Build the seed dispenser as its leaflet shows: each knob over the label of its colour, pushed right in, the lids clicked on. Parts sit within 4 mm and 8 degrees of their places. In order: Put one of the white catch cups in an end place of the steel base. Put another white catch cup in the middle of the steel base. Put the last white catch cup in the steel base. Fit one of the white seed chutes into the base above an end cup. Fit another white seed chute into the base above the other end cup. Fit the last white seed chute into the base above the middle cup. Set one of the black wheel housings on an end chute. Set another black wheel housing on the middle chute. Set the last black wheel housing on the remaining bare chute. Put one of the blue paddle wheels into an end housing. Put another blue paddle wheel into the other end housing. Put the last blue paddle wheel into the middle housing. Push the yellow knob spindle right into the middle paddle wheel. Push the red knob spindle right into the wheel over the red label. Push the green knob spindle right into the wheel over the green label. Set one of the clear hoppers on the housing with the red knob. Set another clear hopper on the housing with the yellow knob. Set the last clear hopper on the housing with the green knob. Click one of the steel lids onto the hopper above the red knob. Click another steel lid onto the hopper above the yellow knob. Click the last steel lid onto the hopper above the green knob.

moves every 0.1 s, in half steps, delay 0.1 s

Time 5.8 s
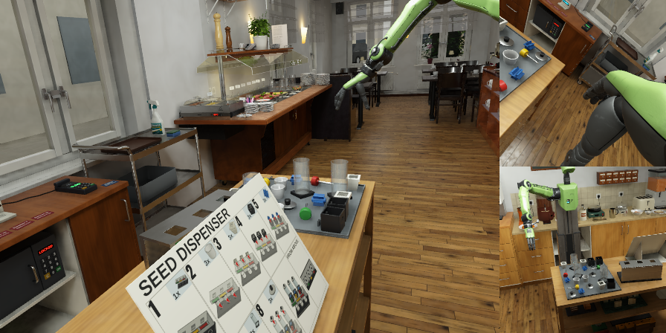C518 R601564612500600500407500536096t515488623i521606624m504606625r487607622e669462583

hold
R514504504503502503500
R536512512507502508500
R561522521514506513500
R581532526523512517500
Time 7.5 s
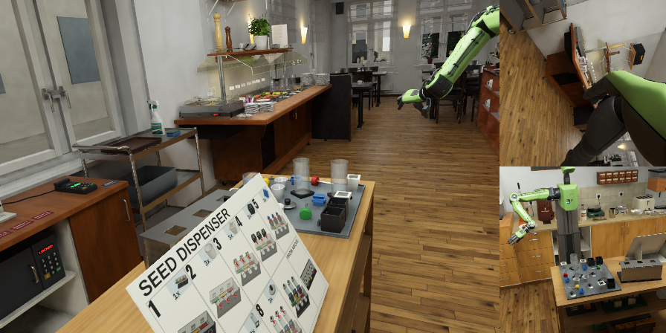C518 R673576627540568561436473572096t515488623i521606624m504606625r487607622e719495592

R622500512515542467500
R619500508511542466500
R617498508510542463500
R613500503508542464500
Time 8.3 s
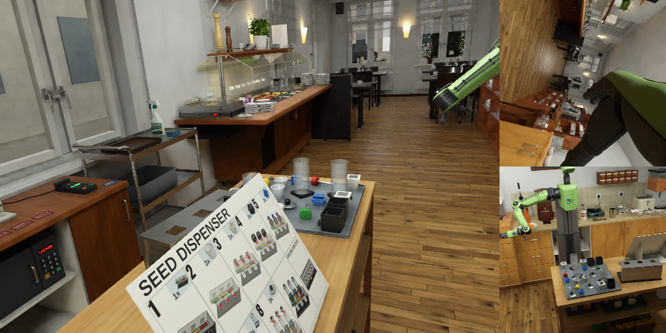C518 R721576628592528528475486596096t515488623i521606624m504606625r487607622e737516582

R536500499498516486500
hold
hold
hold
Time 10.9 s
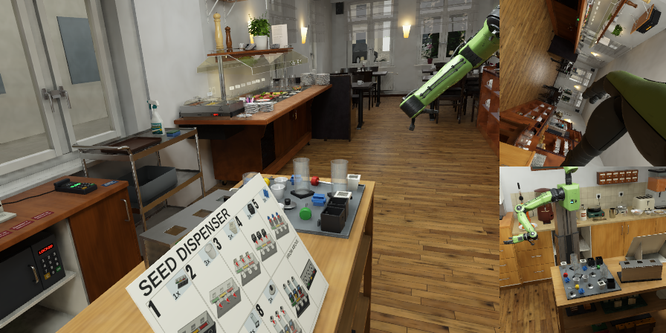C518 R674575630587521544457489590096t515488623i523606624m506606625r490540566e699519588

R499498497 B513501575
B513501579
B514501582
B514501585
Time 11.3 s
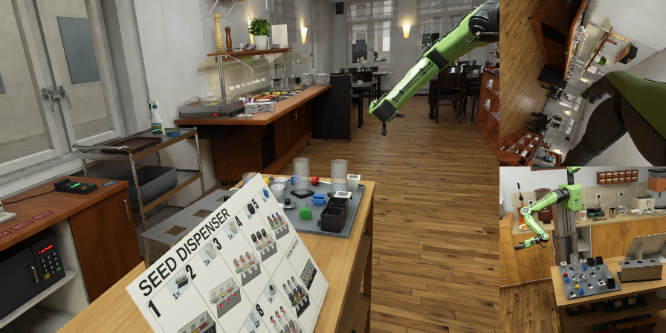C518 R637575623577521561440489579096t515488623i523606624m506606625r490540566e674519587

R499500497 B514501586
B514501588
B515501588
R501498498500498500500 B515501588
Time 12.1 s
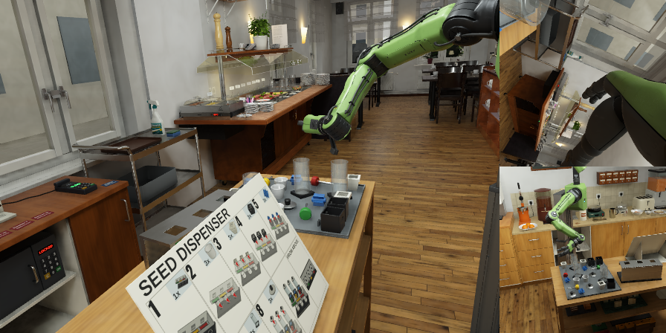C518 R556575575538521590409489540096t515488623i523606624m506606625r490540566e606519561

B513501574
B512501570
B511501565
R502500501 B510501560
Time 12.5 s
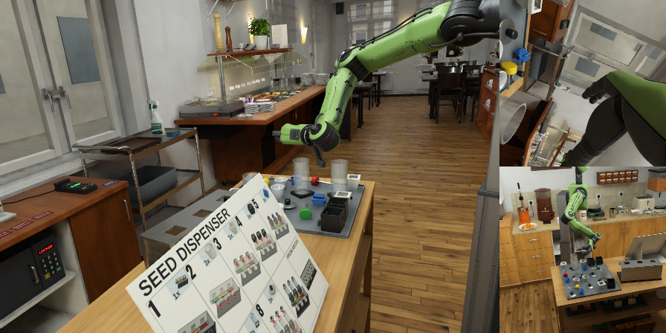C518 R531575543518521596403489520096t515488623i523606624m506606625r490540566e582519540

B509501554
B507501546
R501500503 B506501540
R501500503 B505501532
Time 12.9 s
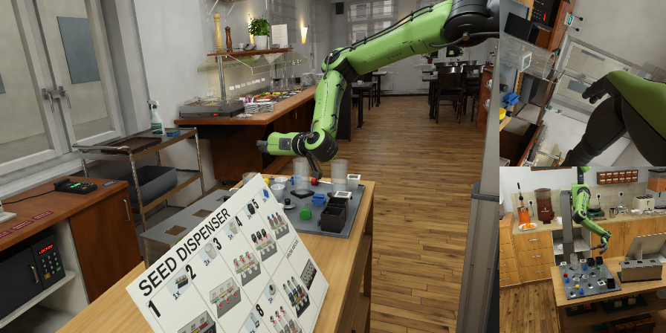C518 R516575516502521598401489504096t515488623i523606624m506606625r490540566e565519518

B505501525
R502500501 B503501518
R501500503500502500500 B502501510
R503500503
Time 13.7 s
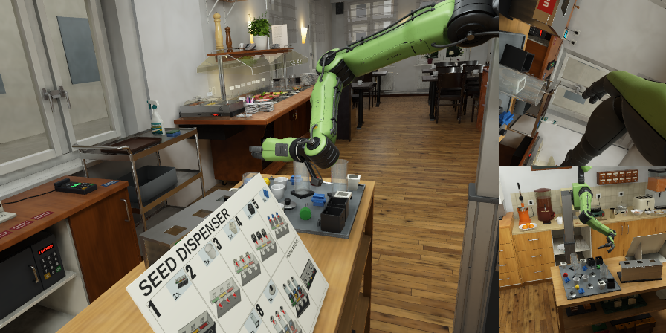C518 R513575506497521598401489499096t515488623i523606624m506606625r490540566e561519511

B500500500
R500508500e500508500
R500522500e500522500
R500540500e502538501
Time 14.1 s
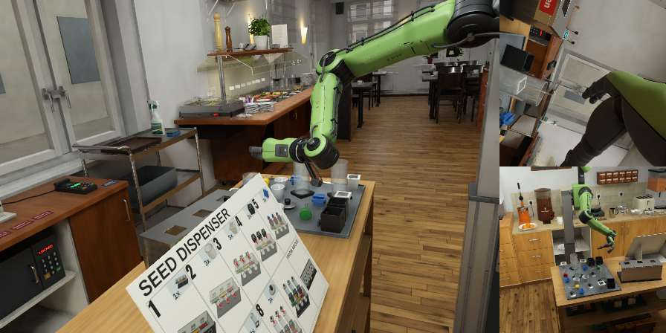C518 R513577506497521598401489499096t515488623i523606624m506606625r490540566e561520511

R501552498e502548501
R501560498e504552502
R501556498e502550501
R501548498e500546500
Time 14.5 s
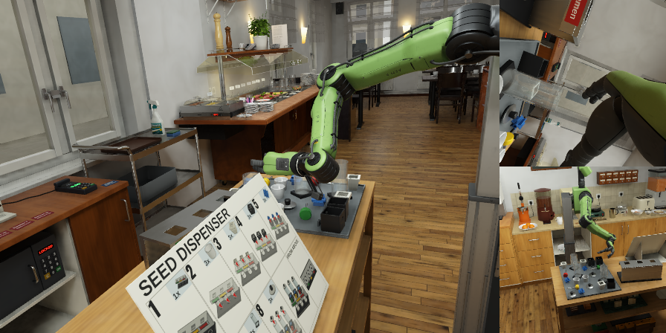C518 R513587506497522598400490499096t515488623i523606624m506606625r490540566e562529511

R501546498e500546500
R499540497e498544499
R499526497e496532498
hold
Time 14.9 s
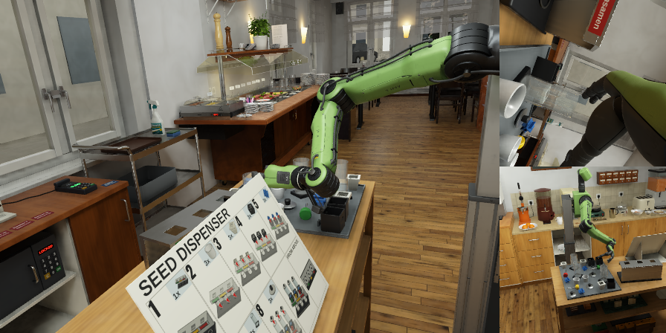C518 R513597506497521598401489499096t515488623i523606624m506606625r490540566e561540511

hold
hold
hold
hold
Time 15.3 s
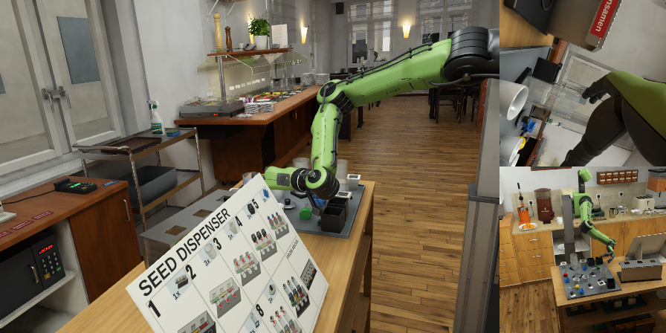C518 R513596506497521598401489499096t515488623i523606624m506606625r490540566e561540511

Rt500507501i500489501m500492500
Rt500512501i500485501m500488500
Rt500512501i501487500m500488500
Rt500512500i501496500m500488500
Rt500505500i500495500m500495500
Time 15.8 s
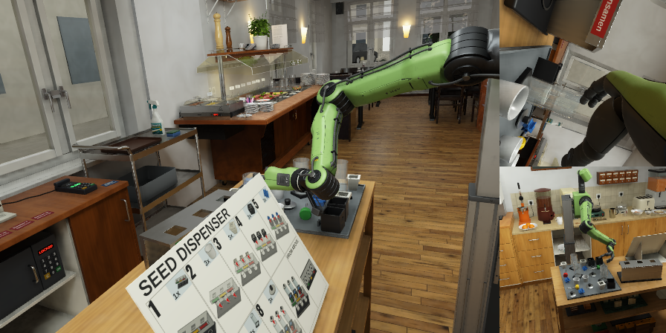C518 R513597506497521598401489499077t515500624i524590625m506594625r490540566e561540511

Rt500506500i500496500m500495500
Rt500504500i500497500m500499500
Rt500514500i500495500m500494499r500500498
Rt500503500i500498500m500498500r500500499
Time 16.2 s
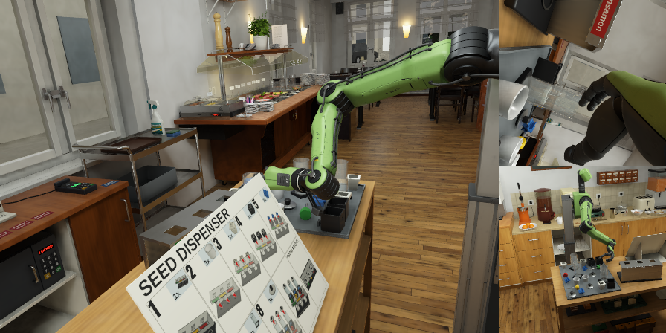C518 R513597506497521598401489499066t515506624i524587625m506588625r490540566e561540511

Rt500498500i500501500r500499500
R499504502497504501500i500502500r500500501
R496514505493514501500
R494526504488524501500
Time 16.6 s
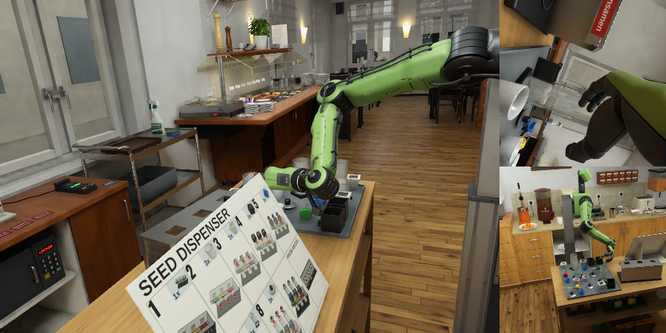C518 R513597506499522598401489501062t515508624i524586625m506586625r490540566e562543510

R493536501485530500500
R494538499486530498500
R496534500488526497500
R496532500490526498500
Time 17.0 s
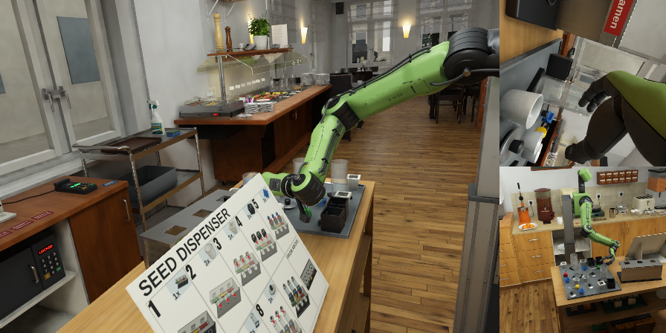C518 R512604507517530594403490521063t515508624i524586625m506586625r490540566e565552507

R495534502490530498500
R495534502488532497500
R496532500490528498500
R498528499492522498500
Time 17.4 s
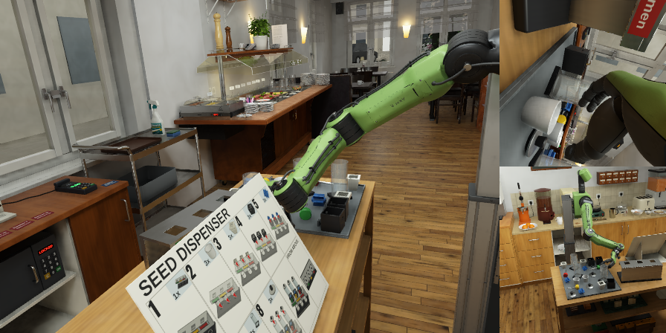C518 R512612507540537584410495544063t515508624i524586625m506586625r490540566e565563497

R501526498493516501500
R503530499492512503500
R502540501490508502500
R502546501490506502500
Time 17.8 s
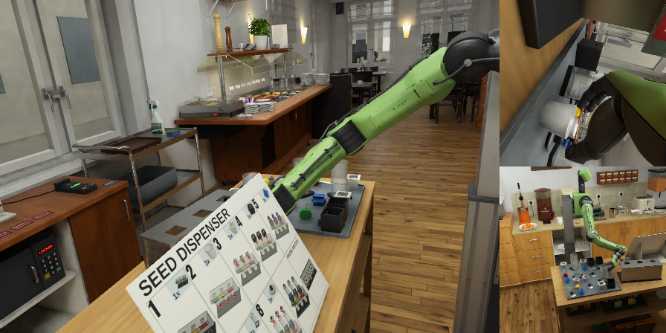C518 R512617506548542577416498554063t515508624i524586625m506586625r490540566e565566493

R500540500490502502500
R501528498
hold
R500502500
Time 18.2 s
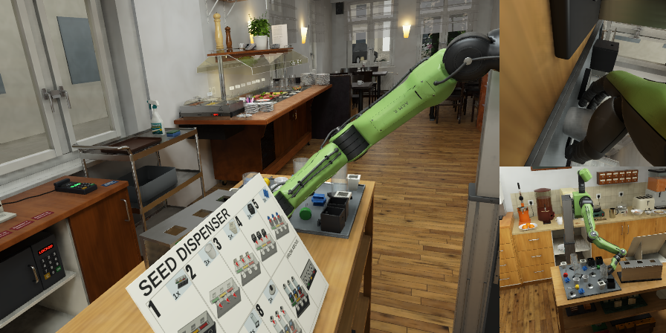C518 R512626506550547573417500556063t515508624i524586625m506586625r490540566e566569490

R498500499500500500500
hold
hold
Rt500505500i500495500m501495500
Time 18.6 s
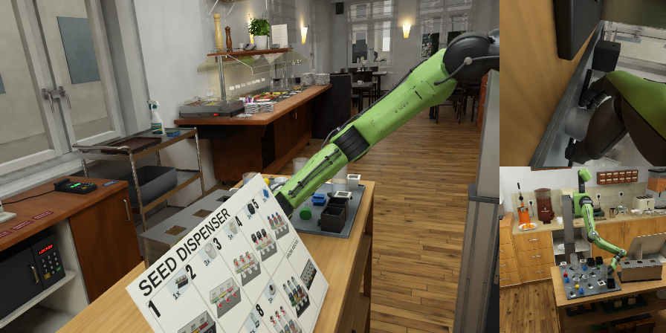C518 R512626506550547573417501556063t515508624i524586625m506586625r490540566e566569490

hold
Rt500505500i500495500m500495500
Rt500504500i500495500m500495500
Rt500504500i500495500m500495500
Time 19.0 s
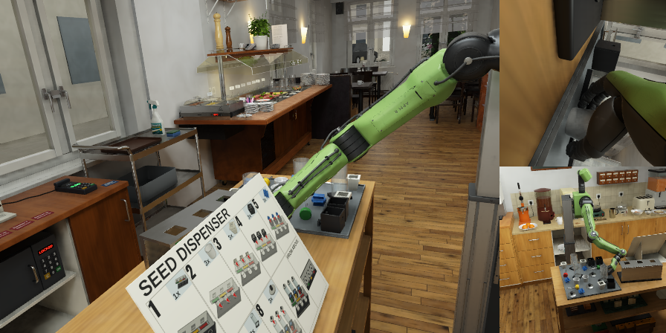C518 R512626506549547573417501556054t515512624i524581625m507581625r490540566e566569490

Rt500504500i500495500m500495500
Rt500504500i500495500m500495500
Rt500504500i500495500m500495500
Rt500504500i500495500m500498500
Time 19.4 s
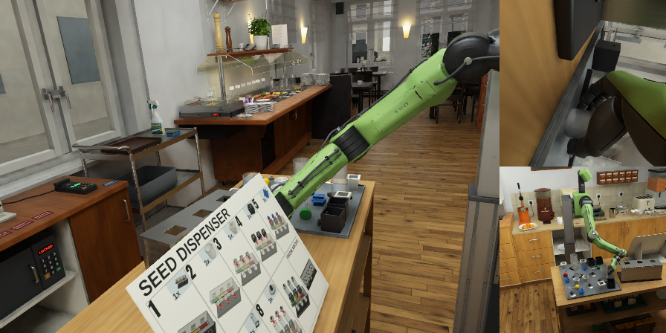C518 R512626506549547573417501556043t515517625i524574625m506575626r490540566e566569490

Rt500499500i500495500m500500499
Rt500505499i500498499m500497499
Rt501510498i499497499m500495498r500500497
Rt501516498i499496499m500493499
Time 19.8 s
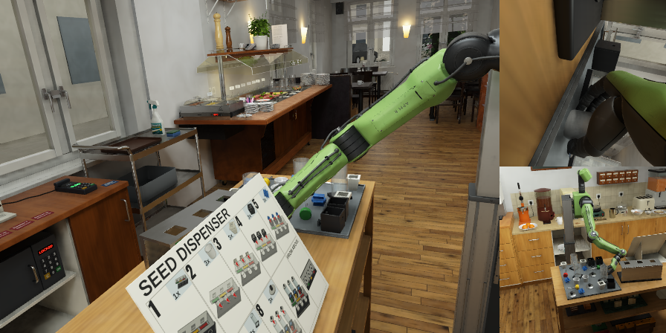C518 R512626506550547573417501556042t515516625i524571626m506574625r490540566e566569490

Rt501514498i499495499r500500497
R500494500i500493499r500500497
R500482500504500500500m499492498
R500464500507498499500r500500497
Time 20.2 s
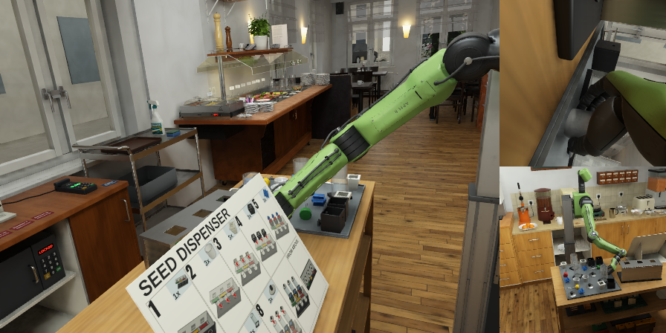C518 R512626506550547573417500556039t516519624i524572625m507574625r490540562e566569490

R501448498512494499500
R501442498513486500500t500513498i499494499r500501497
R500446500513478500500
R503452499513468500500
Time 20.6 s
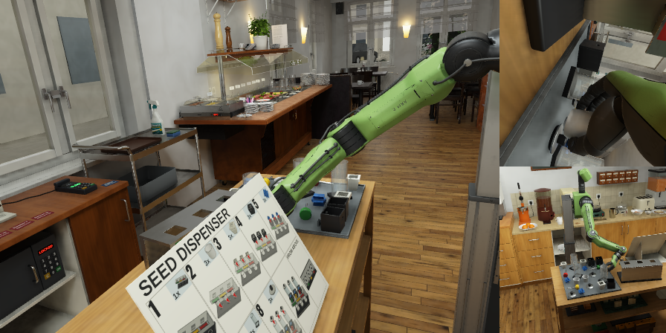C518 R512616506546541579414497552039t516518624i524572625m506573625r490541559e565565495

R504456495513460501500m500493498r500501498
R505466485509456500500
R503480470502456495500
R499496453494456489500
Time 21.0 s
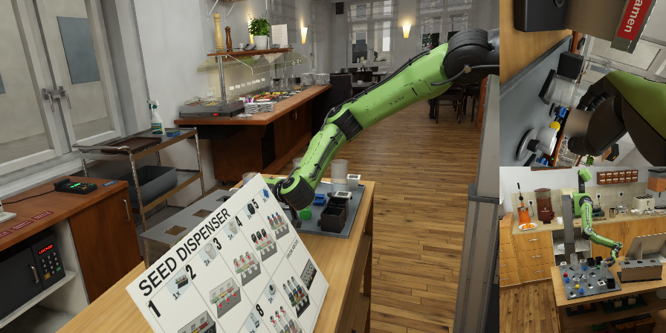C518 R511607505519534592403494522039t516518624i524572625m506573625r490542556e565554507

R496512437489454482500
R493522424486450478500
R492526417485448475500
R492526417487448476500
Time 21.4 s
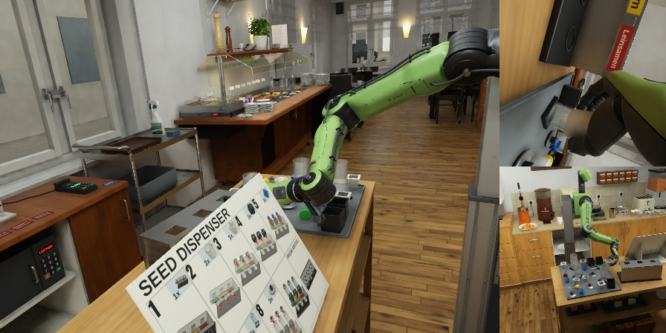C518 R510609493495539592400505492039t516518624i524572625m506573625r490542556e565551508

R488526415486448478500
R478524418487450481500
R462520419490452484500
R444514421490454489500
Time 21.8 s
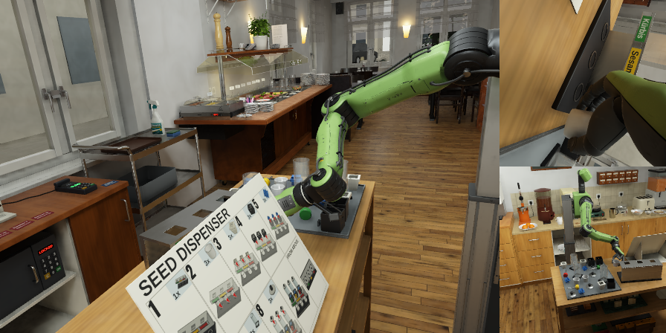C518 R506614475469550581412518455039t516518624i524572625m506573625r490542556e564549509

R426510422490452493500
R415508421490450498500
R411504422490448502500
R410500423490448507500
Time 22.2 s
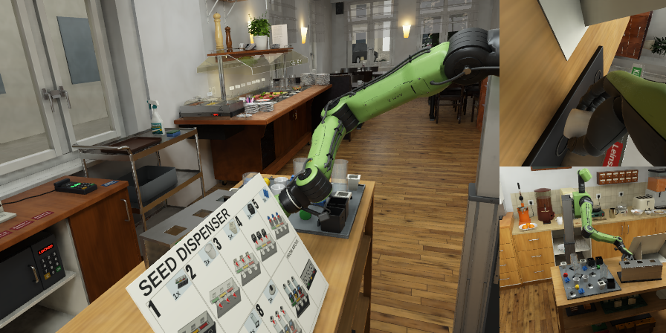C518 R491617458447557563434519427039t516518624i524572625m506573625r490542556e563553505

R414496428488450512500t499513498r500501500
R423494434489454515500
R433492445490460517500
R444498454492470518500
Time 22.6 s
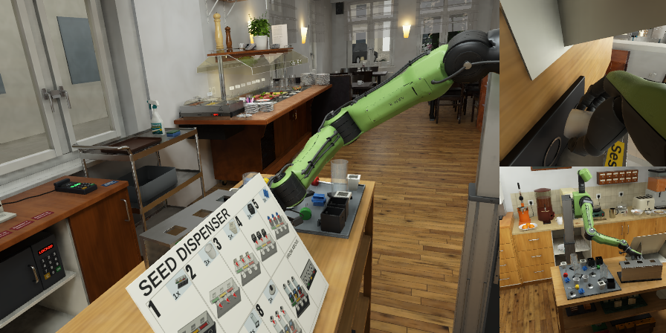C518 R473617442425556536462509408039t515518624i524572625m506573625r490543556e563560498

R454510466493484515500
R462520474495492511500
R467522481497498507500
R476518485
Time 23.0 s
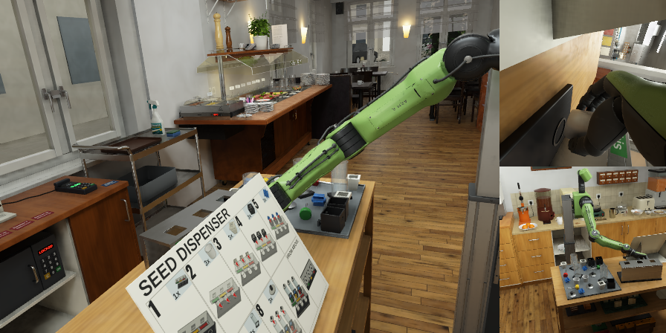C518 R462619434416549522476502403039t515518624i524572625m506573625r490543556e563567487

R488510492499500502500
hold
R502498501500500500500
hold
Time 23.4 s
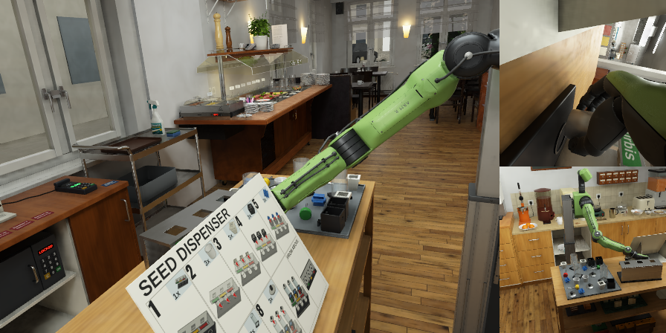C518 R459621432415547521476500403039t515518624i524572625m506573625r490543556e563570481

R500500500
hold
hold
R487502505500504500500
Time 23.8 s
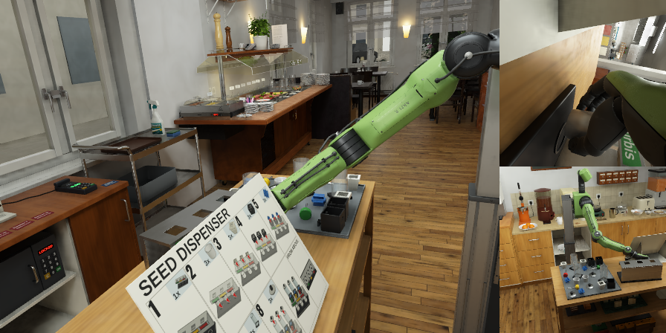C518 R459621432415547521476500403039t515518624i524572625m506573625r490543556e563570481

R473504512499506502500
R467506514499508502500
R467506514499508502500
R475504511499508502500
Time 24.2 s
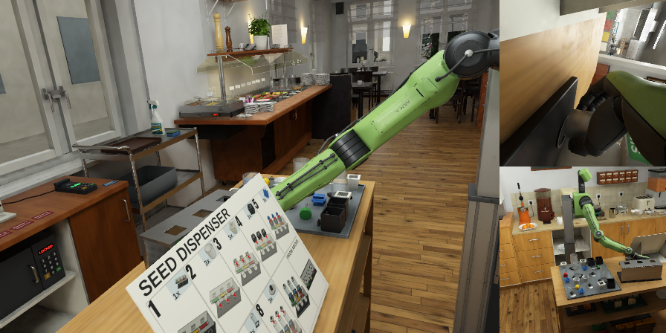C518 R454622435415547525471500404039t515518624i524572625m506573625r490543556e561570474

R483504508500506500500
R490504507500504500500
R494504504500502500500t501513498m500492498
R495504502500502500500
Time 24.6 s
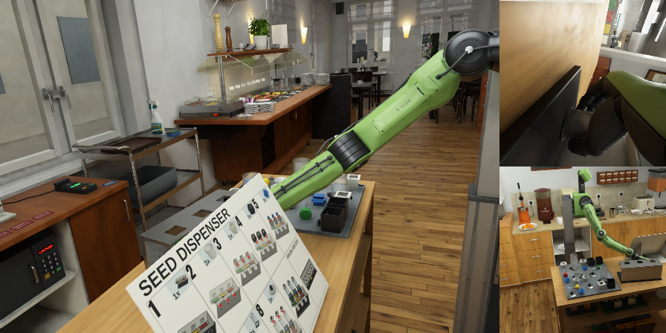C518 R451623436416546528468499405039t515518624i524572625m506573625r490543556e560569470

R497506501
hold
hold
hold
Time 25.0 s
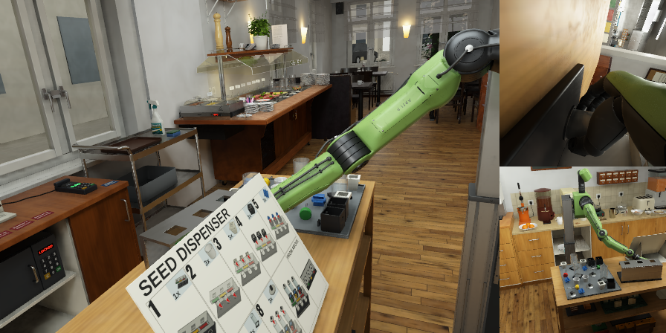C518 R450624437416546529467499406039t515518624i524572625m507573625r490543556e560569468

Rt501507499i500497500m500496499
Rt500499500i500499500m500499500
Rt500498500i500502500m500501500
Rt500498500i500503500m500503500
Rt500497500i500505500m500504500
Rt500493500i500509500m500508500r500499502
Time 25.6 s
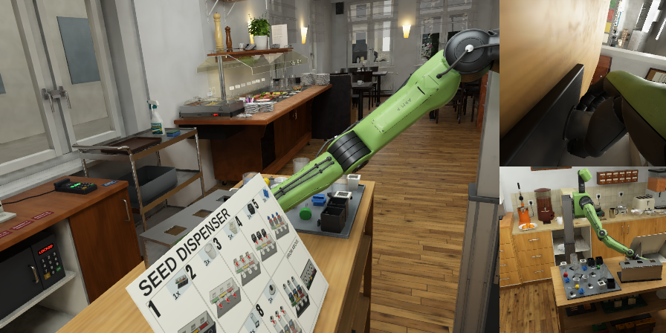C518 R450624437416546529467499406043t515516625i524573626m507575626r490543556e560569468

Rt500493500i500510500m500509500r500498506
Rr500497507
Rr500498506
Rr500499504
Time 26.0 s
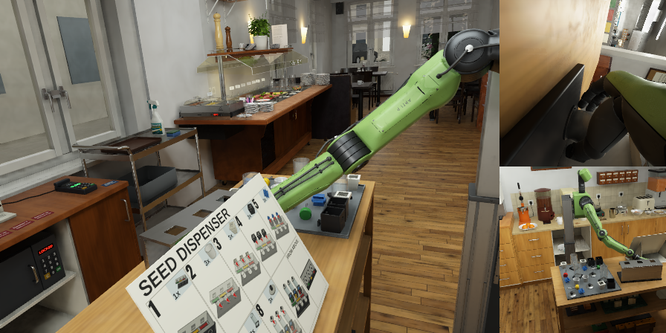C518 R450624437416546529467499406060t515509625i524584626m507584626r490541561e560569468

R503498499
R505496498
R511492496501498498500r500500501
R515490496t500501500
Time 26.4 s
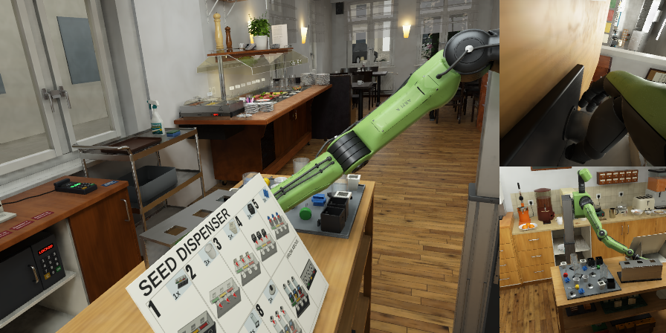C518 R450624436416547529467499405062t515508625i524585626m507585626r490540565e560569469

R520486494500498496500
R528482491500498496500
R538478489501498494500
R543472487501498494500
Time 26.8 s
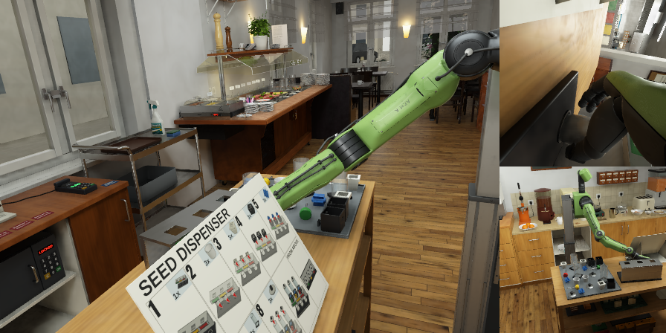C518 R454621435417548528468500405061t515509625i524585626m507585626r490540566e561570476

R544472485
R542474486502496496500
R539478492501494498500
R534482493499492497500
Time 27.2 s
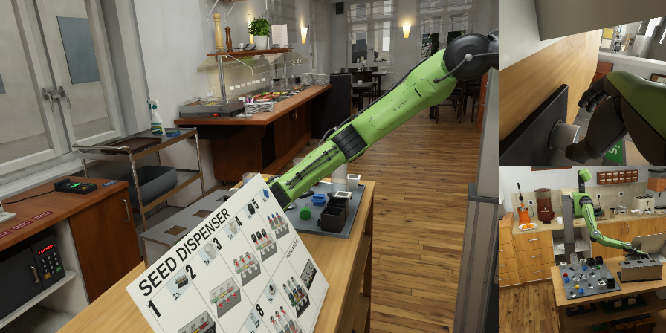C518 R463616432418551527470502405061t515509625i524585626m507585626r490540566e563567487

R528486497498490499500
R520490500498488499500
R514492504497486501500
R510494507496482500500
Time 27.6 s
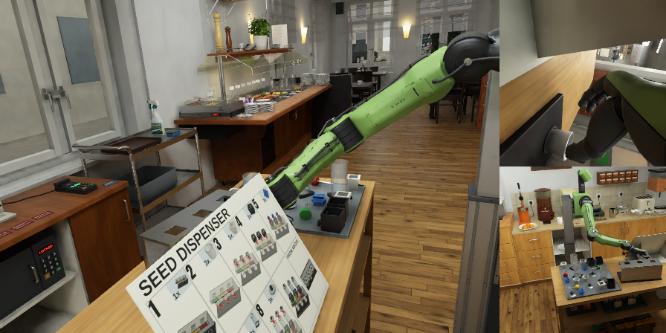C518 R469612431417552520477501403061t515509625i524585626m507585626r490540566e563562494

R509494509494474499500
R509494515492464498500
R510492522489458495500
R512488526488456492500
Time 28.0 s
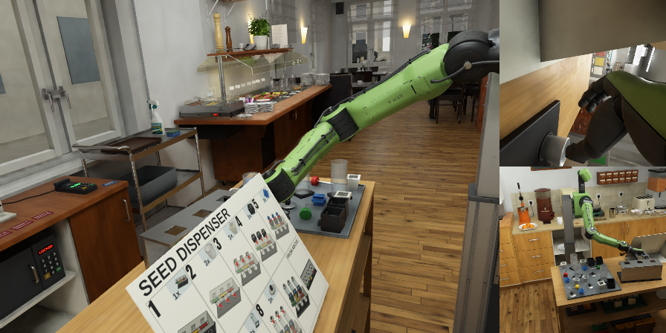C518 R471611433415553499499497400061t515509625i524585626m507585626r490540566e560552501

R515484529487456490500
R523478532488456488500
R528470539487456485500
R535464544488456483500
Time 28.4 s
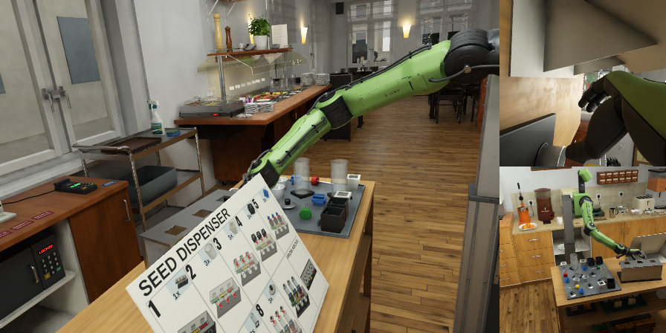C518 R474609437423557472526488404061t515509625i524585626m507585626r490540566e558545503

R538456552490456484500
R537448559490458489500
R531440567486462496500
R523432579483466508500
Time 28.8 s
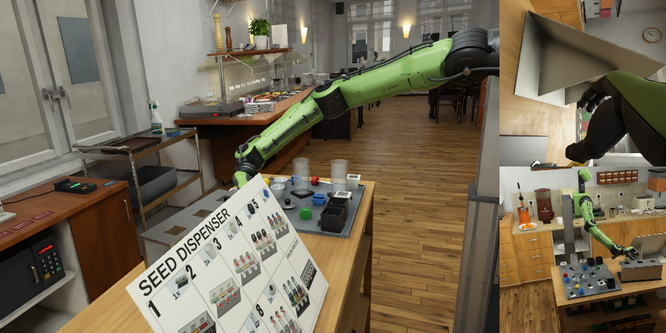C518 R482600447442561446552477418061t515509625i524585626m507585626r490540566e556538504

R517424587481470518500
R513420592483476523500
R503418589489486524500
R491416582499496522500
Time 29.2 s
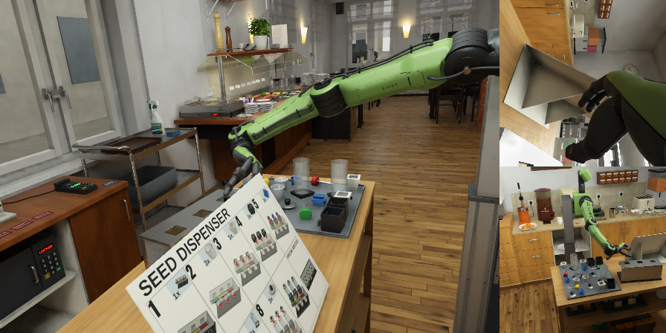C518 R486582466451547427572475435061t515509625i524585626m507585626r490540566e554536502

R479418570508502517500
R472420562514508513500
R473432554515510511500
R476442542513510510500
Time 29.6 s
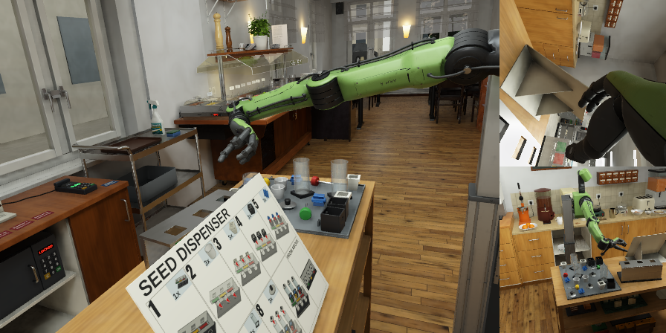C518 R482565481444546431573487433061t515509625i524585626m507585626r490540566e551529500

R486464526508508506500
R495484511
hold
hold
